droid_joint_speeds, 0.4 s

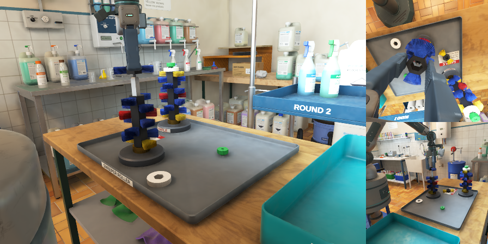R joints -11 32 97 0 50 63, 592 115 269, 1 1 -100, 78 62 1, 45. Torso joints 275. Camera 15 -298 303, 87 41 -28, 41 -91 -4

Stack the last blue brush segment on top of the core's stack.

[0.00, 0.08, 0.03, 0.00, -0.11, 0.00, 0.61, 0.000]
